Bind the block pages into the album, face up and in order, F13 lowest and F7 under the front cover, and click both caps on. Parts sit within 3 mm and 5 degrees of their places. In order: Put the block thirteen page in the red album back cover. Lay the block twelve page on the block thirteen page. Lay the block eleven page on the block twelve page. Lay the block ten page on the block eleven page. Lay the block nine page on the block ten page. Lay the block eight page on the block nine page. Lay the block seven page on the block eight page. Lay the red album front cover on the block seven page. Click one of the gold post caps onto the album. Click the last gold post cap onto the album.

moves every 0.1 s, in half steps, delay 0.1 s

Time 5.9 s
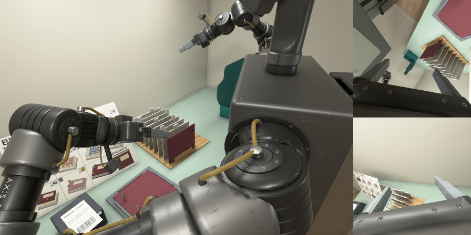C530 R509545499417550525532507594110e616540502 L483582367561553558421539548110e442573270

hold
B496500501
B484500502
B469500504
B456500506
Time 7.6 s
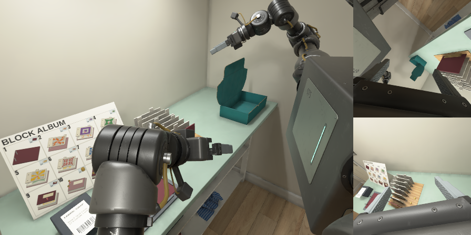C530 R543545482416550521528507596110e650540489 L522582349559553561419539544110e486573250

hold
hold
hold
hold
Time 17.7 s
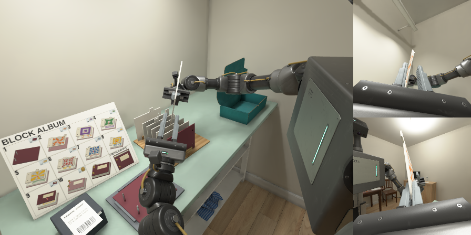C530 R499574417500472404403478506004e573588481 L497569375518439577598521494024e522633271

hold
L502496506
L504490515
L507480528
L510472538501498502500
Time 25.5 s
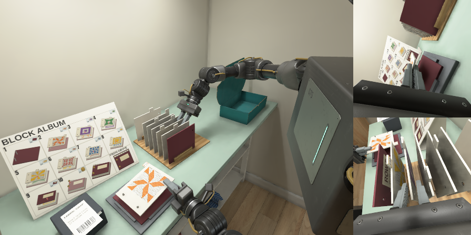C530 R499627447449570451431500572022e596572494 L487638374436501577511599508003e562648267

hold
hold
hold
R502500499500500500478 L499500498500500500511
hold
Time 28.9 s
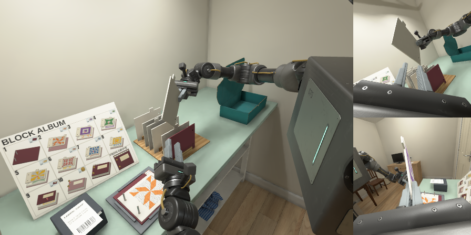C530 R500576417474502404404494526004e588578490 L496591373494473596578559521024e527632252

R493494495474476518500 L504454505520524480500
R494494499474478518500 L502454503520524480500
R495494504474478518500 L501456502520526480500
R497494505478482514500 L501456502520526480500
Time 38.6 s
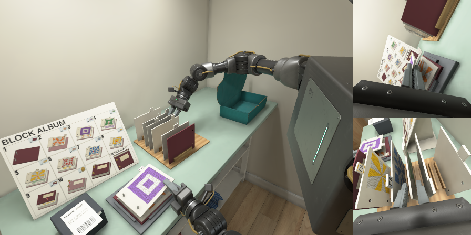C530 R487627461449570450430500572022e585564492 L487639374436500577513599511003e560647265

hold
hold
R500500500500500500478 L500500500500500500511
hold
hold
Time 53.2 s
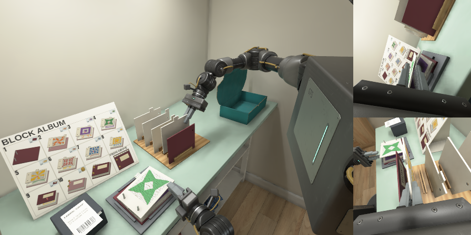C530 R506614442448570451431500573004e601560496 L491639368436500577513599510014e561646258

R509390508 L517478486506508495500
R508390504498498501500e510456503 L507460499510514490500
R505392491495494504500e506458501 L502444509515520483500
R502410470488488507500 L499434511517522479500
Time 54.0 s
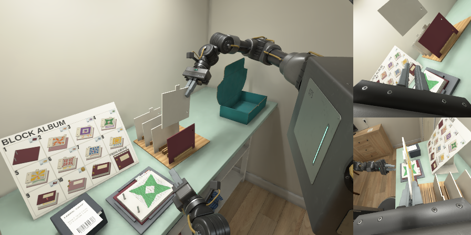C530 R507579431450555433421502561004e603551496 L495618369458495591539589523014e544639248

R489494447472478519500 L502444509518526478500
R489494453472476519500 L503446508518526478500
R489494460472476519500 L505444509518526478500
R490494467474478518500 L502446509520526480500
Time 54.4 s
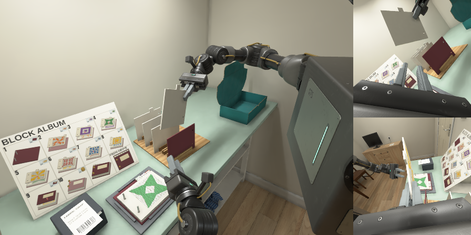C530 R505578421456536418412502548004e600556496 L495607371472489595555580525024e535635247

R491494472474478518500 L502448509520526480500
R490494477472478519500 L503450508520526480500
R489494483472478519500 L504450505518526478500
R489492489474478518500 L504452505518526478500
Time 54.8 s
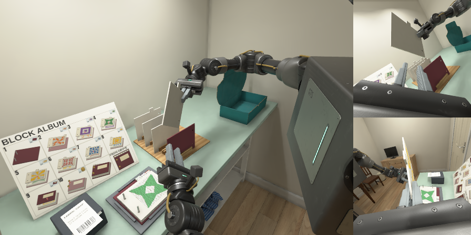C530 R503577416466514407406497534004e595564495 L496596373487479597571567524024e526630248

R488492491474478518500 L504452505520526480500
R489494496474478518500 L502452506520526480500
R490494500472478519500 L501452504520524480500
R489492506474478518500 L502454503518524478500
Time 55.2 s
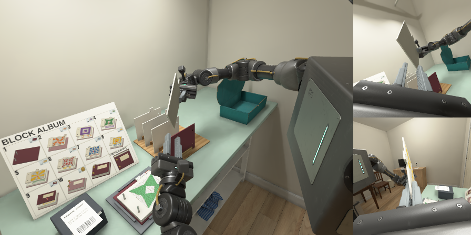C530 R501575415482492402402489519004e586573491 L496586374501466594584552517024e521628252

R489494509475478517500 L502456503518526478500
R492496509478482514500 L501458502520526480500
R495498507485486510500 L501458502520524480500
R498498504489492506500 L501456502520524480500
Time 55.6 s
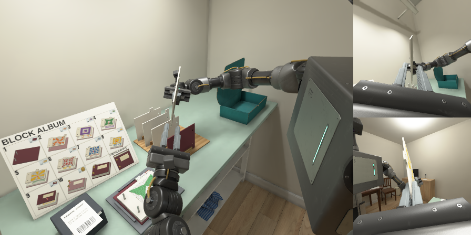C530 R499574417498474403402480508004e577581485 L497578374511453588593536507024e519628258

L504458502518524481500
L503468500515520483500
R500498500 L500478500510514487500
L500486500507508492500
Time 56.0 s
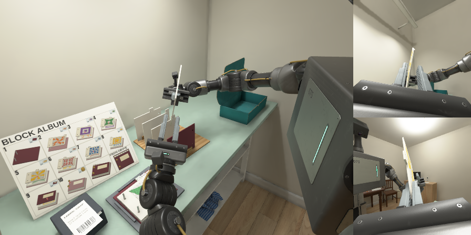C530 R499574417500471404402479506004e575584483 L497569375518441579597522495024e518630266

hold
hold
hold
L502496506
L504490515
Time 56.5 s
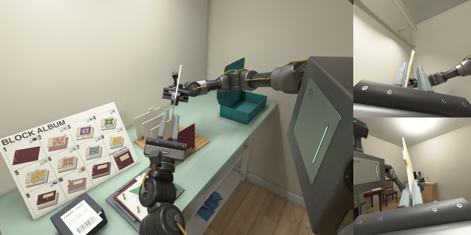C530 R498574417500471404402479506004e575584483 L497568375518439578598521494024e518630268

L507480528
L510472538
L511468543
L511470540
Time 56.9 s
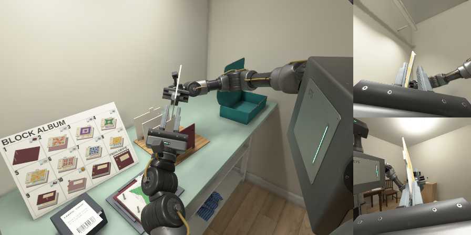C530 R498574417500471404402479506004e575584483 L499563382518439577598521494024e516629275

L508478529
L505488516
L502494506
hold
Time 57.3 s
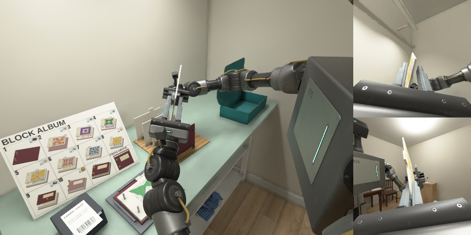C530 R498574417500471404402479506004e575584483 L500560387518439577598521494024e515628280

L500498500
L500498500500498500476
hold
L502500499500500500500
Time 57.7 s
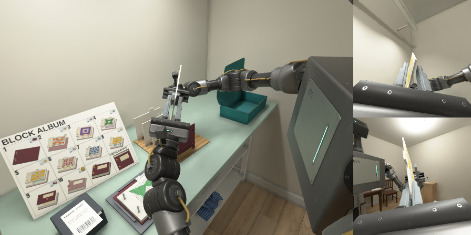C530 R498574417500471404402479506004e575584483 L500560387517439578598521495008e515628280

hold
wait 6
R500500500500500500518
hold
hold
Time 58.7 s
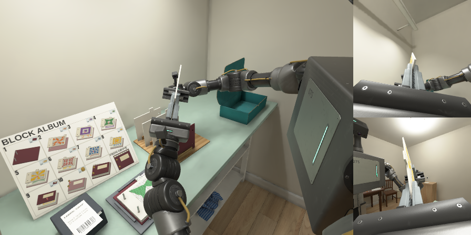C530 R498574417500471404402479506004e575584483 L500560387517439578598521494003e515628280

L500500500
hold
hold
R500502510
R500506526
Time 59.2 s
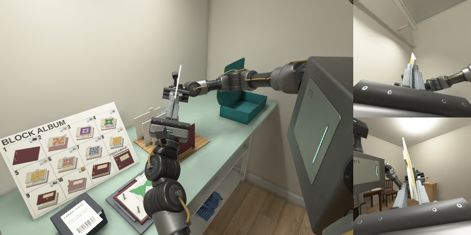C530 R498574417500471404402479506022e575584483 L500560387517439578598521494003e515628280

R500514546
R497520564503502500500 L500500500
R490522574508506497500 L500504500497496502500
R478520573515512490500 L500512500493492508500
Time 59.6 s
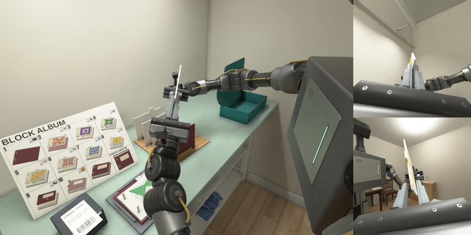C530 R498577428499473404402479507022e576582484 L500560387517440578598521495003e515628279

R472522568520516484500 L499522498490486513500
R467522569525520483500 L497530500486482518500
R467524569526522482500 L497536500483478521500
R466524567528524481500 L498538501482476522500
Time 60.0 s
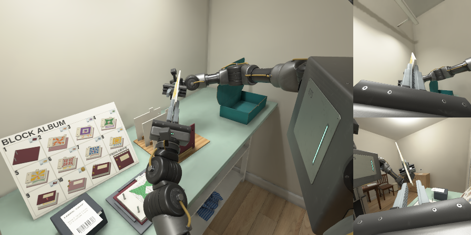C530 R493582441487485402402487515022e576575486 L499564387515446583596529502003e514627276

R470522562528524481500 L496540501482474522500e496492465
R471520561528524481500 L496540501482476522500e498492468
R475520555526524482500 L496540498482476522500
R475522553526524482500 L496542498482476522500
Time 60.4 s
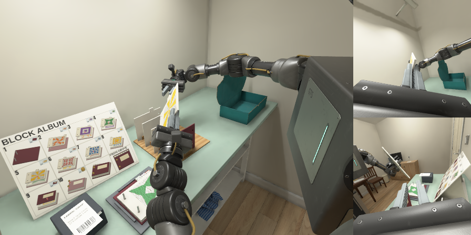C530 R486586455470507405405496530022e576564488 L499572387507460591588545513003e513626269

R477522551528522481500 L496542498482476522500
R477518551528522481500 L496542498480476520500
R478518550528522481500 L496542498480474520500
R480518549528524481500 L495544497482474522500
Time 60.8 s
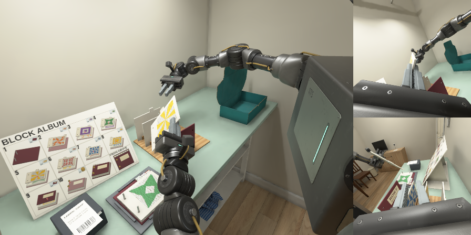C530 R481591466458530414410501544022e575554489 L498581387496473596577560521003e515627264

R483518546528524481500 L496544498482476522500
R483518546528524481500 L495546497482476522500
R482520545528522481500 L495546497482476522500
R482524545528522481500 L495548497482476522500
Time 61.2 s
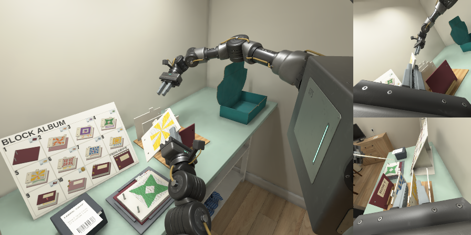C530 R477595477450554433421503561022e572542486 L497592386480486597560577524003e521631263

R482534535525520483500 L493548495482476522500
R482550522520516487500 L493550495482474522500
R485552510514510492500 L493552495482474522500
R490542503 L493552495482474522500
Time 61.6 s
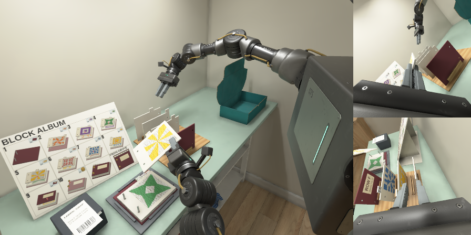C530 R473602483449568448429501570022e569540484 L495601385466493594545587522003e528636264

R496524498502502499500 L495554494482474522500
R498510497 L497556492482476522500
L497562492482476522500
L495570491482474522500
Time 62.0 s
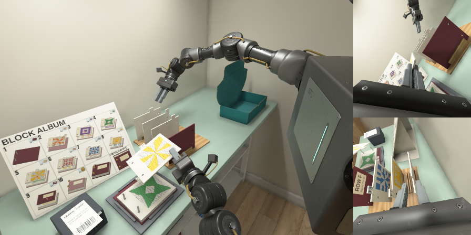C530 R472608484449570451431500572022e567542483 L494612384451499587526595516003e542643267

L495576491483476521500
L497580492487482515500
L496568495490488510500
L499544498
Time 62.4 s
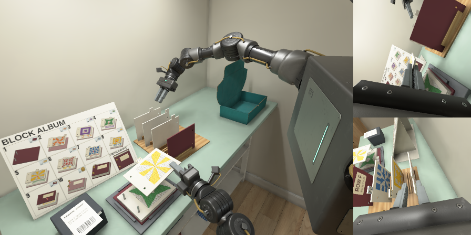C530 R472608484449570451431500572022e567542483 L493628382438500578511599508003e557647271

L500522500
L502508499500500500500
hold
hold
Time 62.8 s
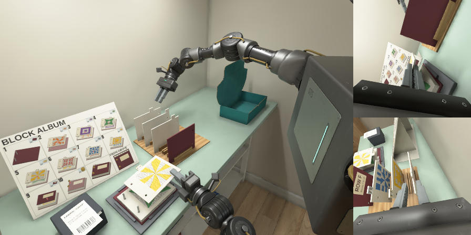C530 R472608484449570451431500572022e567542483 L493634382436501577509599506003e559647271

L500500500
R500502500 L499500498
R499506498 L493500495
R498514497 L487500487
R495528494 L479500473
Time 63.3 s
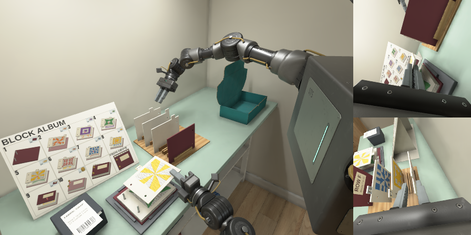C530 R472609483449570451431500572022e566543483 L492634381436501577509599506003e559647270

R493542491 L473500465
R490548490 L474500470
R490550490 L481500479
R491550492 L491504489
